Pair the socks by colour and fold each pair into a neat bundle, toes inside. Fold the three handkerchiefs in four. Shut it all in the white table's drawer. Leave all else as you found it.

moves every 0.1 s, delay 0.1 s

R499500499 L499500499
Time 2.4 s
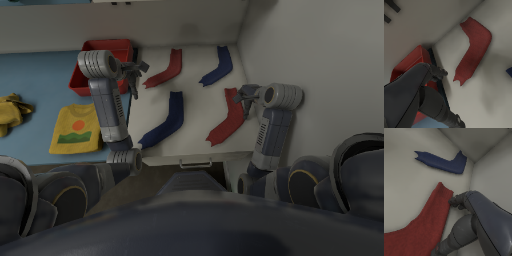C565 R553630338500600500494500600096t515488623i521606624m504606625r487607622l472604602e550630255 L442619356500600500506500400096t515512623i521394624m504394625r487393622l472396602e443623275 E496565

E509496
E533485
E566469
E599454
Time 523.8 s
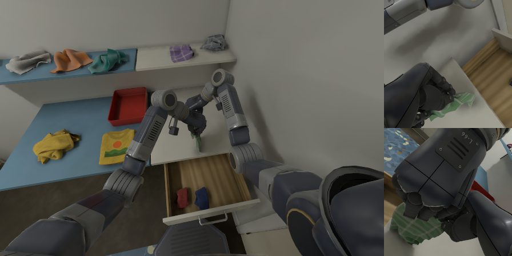C553 R503634365499600505401500487000t515540623i522550625m503547625r487547622l472549609e544613302 L506634343499600508400499493000t512460625i521450626m502449627r488453622l472451609e447617280 E490552

R507490490501499500500 L508489491
R508492486501499500500 L509492486500500501500
R509493481501498500500 L510493481
R510494477 L511494477
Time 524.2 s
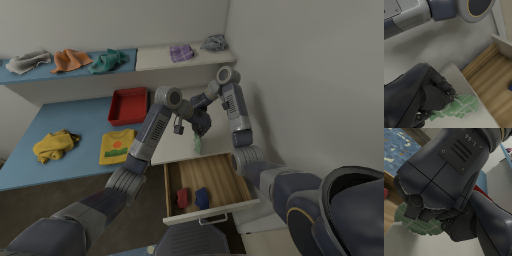C553 R506630361499600506401500486000t515540623i522550625m503547625r487547622l472549609e545615300 L510629340497600507400498493000t512460625i521450626m502449627r488453622l472451609e449616281 E490552

R510496475500499500500 L511496475
R510497475500499500500e512511487 L511497475499500500500
R509498475e516510487 L510498475499500501500
R509501475500499500500e516510486 L509501475500501501500
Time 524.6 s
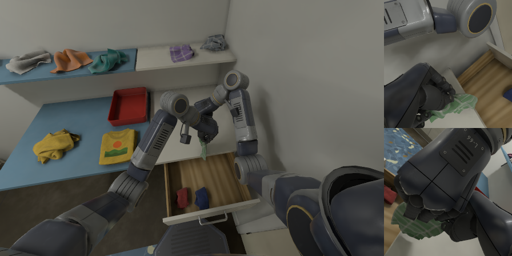C553 R512627350499600507401500484000t515540623i522550625m503547625r487547622l472549609e548620295 L516627329497600507400497493000t512460625i521450626m502449627r488453622l472451609e451619278 E490552

R508504476e516510484 L508504475
R507508476e515511481 L507508476
R506511476501500500500e514511478 L507511476499501501500
R506513477e513511477 L507513477
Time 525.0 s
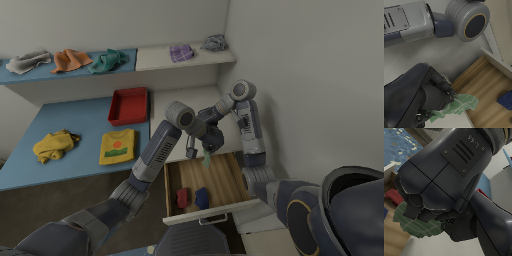C553 R515629341498600508401500483000t515540623i522550625m503547625r487547622l472549609e555624288 L519629319496600507400496493000t512460625i521450626m502449627r488453622l472451609e451622273 E490552

R506515480e510510477 L505515480
R504516484e505508479 L504516484
R502517488e501507481 L503517488
R502518491 L502518490500501500500
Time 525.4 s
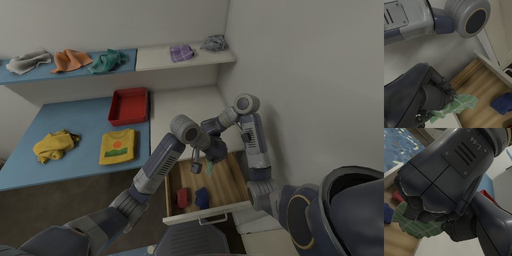C553 R518636332498600509401500483000t515540623i522550625m503547625r487547622l472549609e558629278 L522636310495600506400495494000t512460625i521450626m502449627r488453622l472451609e451626266 E490552

R502520492 L501520491
R501522493 L501523492
R501524493 L501524493501500500500
R501524495 L500524495
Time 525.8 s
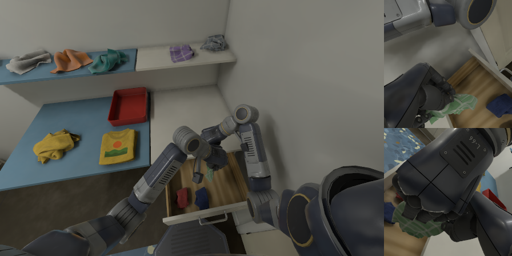C553 R519646329498600508401500483000t515540623i522550625m503547625r487547622l472549609e557632270 L523646307495600506400495495000t512460625i521450626m502449627r488453622l472451609e449629260 E490552

R500522496 L500523496
R499519498 L500519498
R500515499501500499500 L499514499
R500508499 L499508499
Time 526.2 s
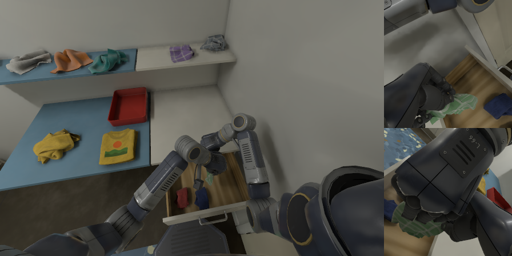C553 R519655328498600508401500483000t515540623i522550625m503547625r487547622l472549609e556633264 L524654306494600507400495495000t512460625i521450626m502449627r488453622l472451609e448631255 E490552

L499503498
hold
hold
hold
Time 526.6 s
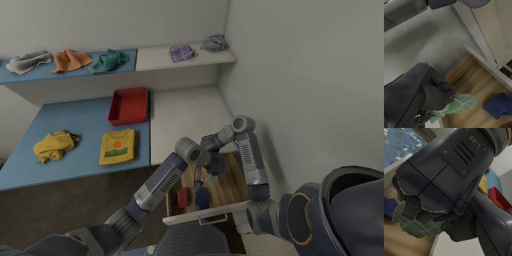C553 R520656328499600509402500483000t515540623i522550625m503547625r487547622l472549609e555634263 L523656306495600507400495495000t512460625i521450626m502449627r488453622l472451609e448632254 E490552

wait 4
R499501499 L499501499
R499505499e501505500 L499505499e502504505
R499513499e501514500 L499513499e502512505
R499520499e501520500 L499520499e502518504
R499523499e501521499 L499523499e502520503
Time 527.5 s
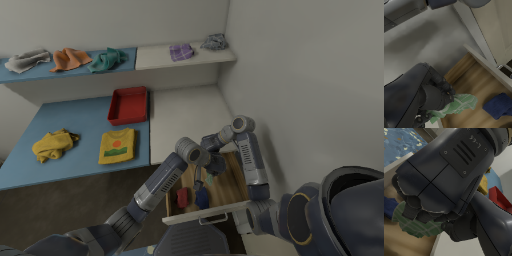C552 R521656330499600509402500482000t515540623i522550625m503547625r487547622l472549609e557634265 L525655308495600507400495494000t512460625i521450626m502449627r488453622l472451609e449632256 E490552

R499522499e501520500 L499522499e502519503
R499516499e501519501 L499517499e502518505
R499508499e501511502 L499508499e502510505
hold
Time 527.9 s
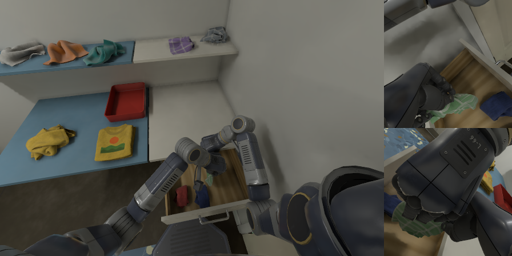C552 R517655332499600509402500482000t515540623i522550625m503547625r487547622l472549609e553632267 L521655310494600507400495494000t512460625i521450626m502449627r488453622l472451609e446630258 E490552

hold
L499501498
hold
L499501499
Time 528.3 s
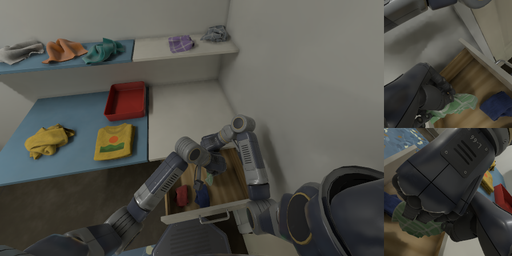C552 R519654330499600509401500483000t515540623i522550625m503547625r487547622l472549609e555632265 L523654308495600507400495495000t512460625i521450626m502449627r488453622l472451609e447630257 E490552

hold
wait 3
R501503499 L500504499
R502507499 L502508499
R504510499 L504511499500500499500
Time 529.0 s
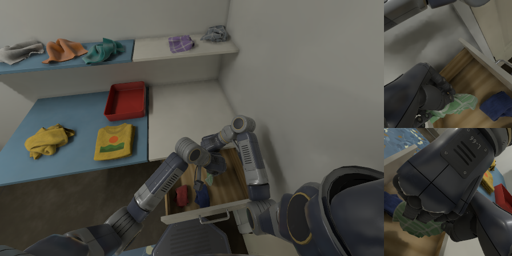C552 R519655330499600509401500483000t515540623i522550625m503547625r487547622l472549609e555632264 L523655308495600507400495495000t512460625i521450626m502449627r488453622l472451609e447630257 E490552

R505512500500500499500 L505513499
R507514500500500498500 L506514500500499498500
R508514500 L508515501
R510513501501500498500 L510514501501500498500
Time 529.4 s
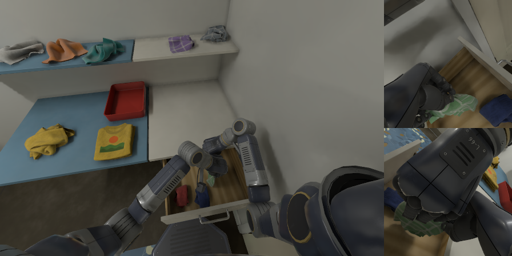C552 R522661330500600509401502483000t515540623i522550625m503547625r487547622l472549609e554632263 L526661309496600506400497494000t512460625i521450626m502449627r488453622l472451609e447630256 E490552

R511513502501500497500 L511513501501500497500
R512513501501500497500 L511513501500500496500
R512513501500500497500 L511513501500500497500
R511513501500500497500m502489494 L511513502501500497500
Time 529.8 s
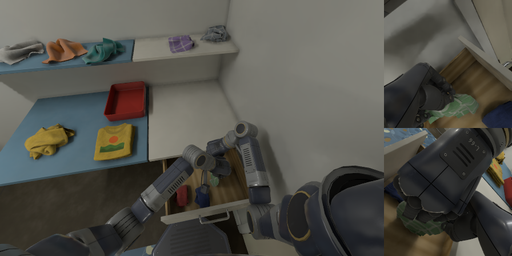C552 R528666331504599510402506483000t515540623i522550625m503547625r487547622l472549609e554632261 L531667309500600506400501494000t512460625i521450626m502449627r488453622l472451609e448630256 E490552

R511513502501500497500 L511513501501500497500
R511513501501500497500 L511513501500500497500
R511513501501500497500 L511513501500500496500
R511513501501500497500 L511513501501500496500
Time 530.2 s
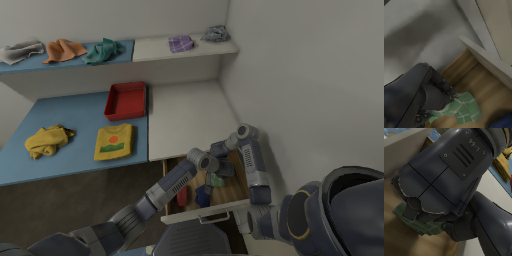C552 R532672332508599510402509483000t515540623i522550625m504547625r487547622l472549609e554632261 L536672310504600507400504495000t512460625i521450625m502449627r488453622l472451609e449629258 E490552

R511513501501500497500 L511513501501500497500
R511513501501500497500 L511513501500500497500
R511513502501500497500 L510513501500500497500
R511513502500500496500 L510513501501500497500
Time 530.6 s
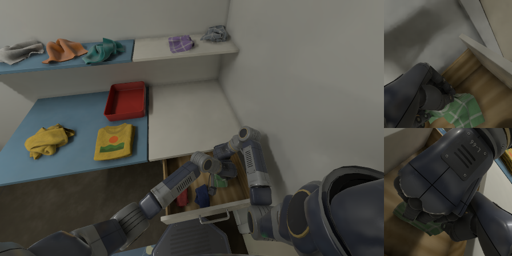C552 R539678333513599511402514483000t515540623i522550626m505547625r487547622l472549609e554632260 L543678311509599507401509495000t512460625i521450625m502449627r488453622l472451609e451628259 E490552

R511513501500500496500 L511513502501500496500
R511513501501500497500 L511513501500500496500
R511513501501500497500 L511513501500500496500
R511513501501500496500 L511513501501500496500
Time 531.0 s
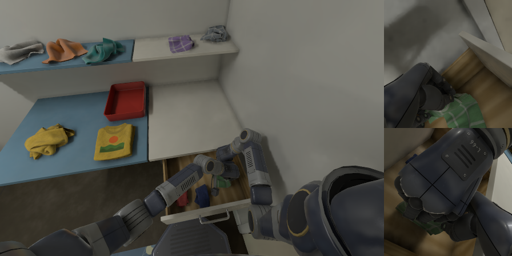C552 R544684334518598512403519483000t515540623i522550626m505547625r487547622l472549609e555632261 L548684312514599507401515495000t512460625i521450625m502449627r488453622l472451609e454627261 E490552

R511513501501500496500 L510513501501499497500
R510512501501500497500 L509512501500500497500
R508511501501500497500 L508511501500500496500
R506510500501500497500 L506510500
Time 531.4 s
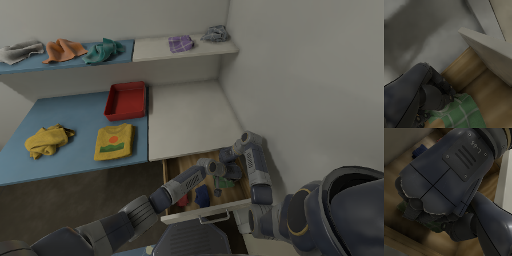C552 R549690335522597513404524484000t515540623i522550626m505547625r487547622l472549609e555632261 L553690313519598508402519495000t512460625i521450625m502449627r488453622l472451609e458625264 E490552

R504507500501500497500 L504507499501500498500
R501504499 L501503499
L499501499500500499500
L499500499
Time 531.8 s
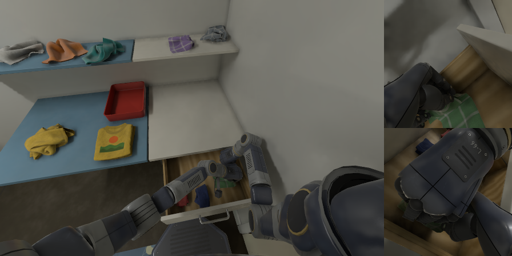C552 R551692335525596513405527484000t515540623i522550626m505547625r487547622l472549609e555632261 L555692314522597508403522495000t512460625i521450625m502449627r488453622l472451609e460625265 E490552

hold
hold
hold
R497500499500500501500 L496500498500500501500
R495500499500500502500 L494500498500500502500
